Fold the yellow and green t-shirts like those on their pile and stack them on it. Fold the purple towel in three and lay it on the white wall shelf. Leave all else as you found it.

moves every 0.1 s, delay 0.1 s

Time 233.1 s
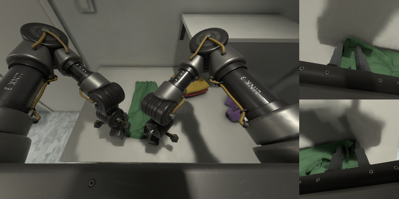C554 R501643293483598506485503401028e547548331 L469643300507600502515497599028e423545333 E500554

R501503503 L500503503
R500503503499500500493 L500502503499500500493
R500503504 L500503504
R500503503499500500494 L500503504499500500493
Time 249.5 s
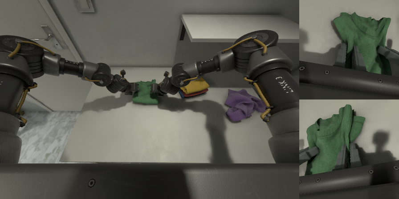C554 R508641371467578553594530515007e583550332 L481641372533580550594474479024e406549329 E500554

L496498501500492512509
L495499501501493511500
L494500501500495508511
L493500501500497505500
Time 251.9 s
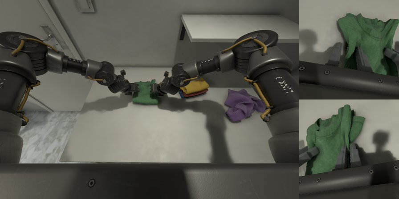C554 R508641371467578553594530515007e583550332 L479642372532580551595475480029e405550329 E500554

L503502501499503497496
L504502501500503496500
L503502501500503495495
L503502501500504495500
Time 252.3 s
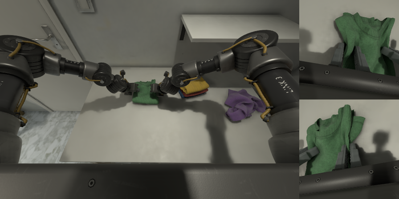C554 R508641371467578553594530515007e583550332 L480641372539578549592470476021e401552328 E500554

L502502501500504494496
L502502501500504493500
L502502500499505493494e489506495
L503503500499504495500
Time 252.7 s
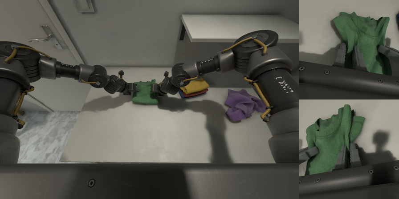C554 R508641371467578553594530515007e583550332 L481641372548574546587461471012e396554326 E500554

L503503500
L503503500
hold
L501503500500500500496
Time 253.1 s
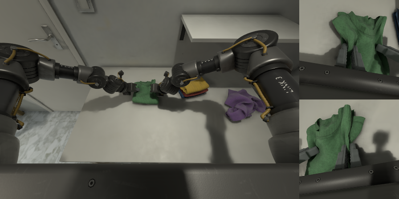C554 R508641371467578553594530515007e583550332 L482641372551573545586459469012e396555326 E500554

hold
hold
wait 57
R500499500500499500500 L500500501500500501500
R500495500501499500500 L500495501501500501500
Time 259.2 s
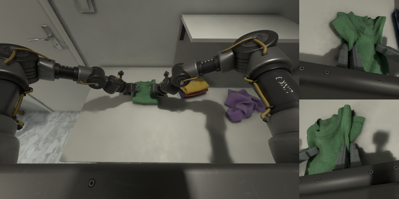C554 R508641371467578553594530515007e584550332 L482641372551573546586459469008e396555325 E500554

R500490500502499500500 L500490500502500501500
R500487500503500501500 L500487500503499501500
R501485500503500501500 L500485500504499501500
R502485500503499501500 L500484500504499501500
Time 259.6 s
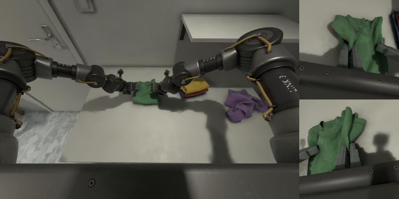C554 R508636371465575556594530517007e585547331 L482636372550572549587461468007e395552325 E500554

R502484500503499500500 L501484500503499500500
R502484500504499500500e504488498 L501484500503499500500
R501483500504498501500e504486498 L502483500503499500500
R502485500503498501500e506490498 L502484499503500500500
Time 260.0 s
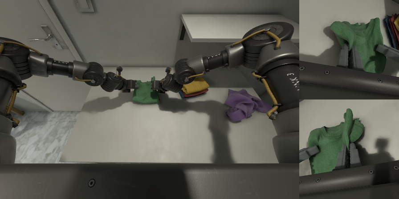C554 R509631370464573558593530520007e587542330 L482631372549570553587463468007e394548324 E500554

R502487501502499500500 L502487499503500500500
R502490501502499500500 L502490500
R501494500
L500498500
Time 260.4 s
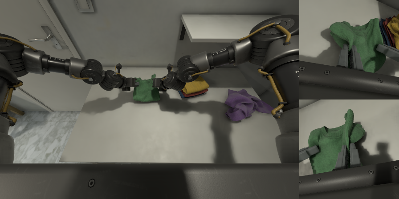C554 R510626371463571560593530522007e589540329 L483626372549568555587464467007e394546324 E500554

hold
hold
hold
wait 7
R502493500503499500500 L503493499503499500500
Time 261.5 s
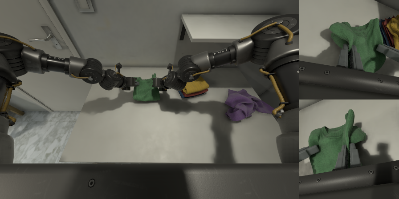C554 R510626371463571560593530522007e589540329 L482625372549568555587464467007e394546324 E500554

R505486501505498501500 L505486499506498499500
R507480501507497501500 L507480498508498499500e503492501
R509478501509497502500 L508478498508498500500
R509478501509496502500 L510478498509498500500
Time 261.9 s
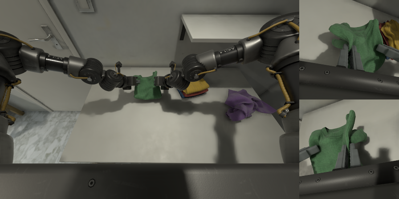C554 R512619371460564565591529528006e595538327 L485618371548562562588466466007e395543324 E500554

R511480501509496501500 L511480499509498499500
R513482502508495501500 L513482499508498499500
R516484502508495502500 L516484499508498500500
R521486502508494502500e535507484 L521485499508497500500
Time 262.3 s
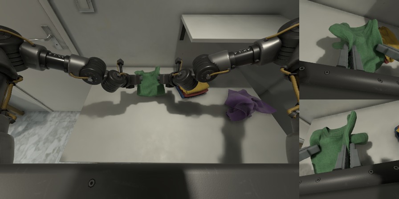C554 R518611372454556569589526537006e607538323 L491611371546554571589470465007e399542326 E500554

R524488502507494502500 L524487499508497500500
R524488503507494502500 L525488499507497500500e532494510
R523489503507495502500e537516478 L523490499506497500500
R519491502505496502500e531518480 L519491500505497500500
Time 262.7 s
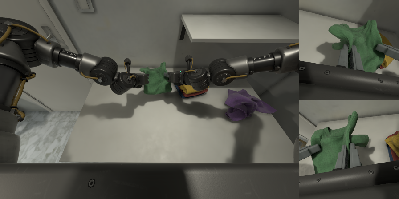C554 R527606373448548571585524547006e621542315 L500606370543546577590473465007e411540330 E500554

R515493501504497502500e524516483 L515494499504498501500
R508496501 L508497500
R502498501501499500500 L502498500501499500500
R499499500 L499499500
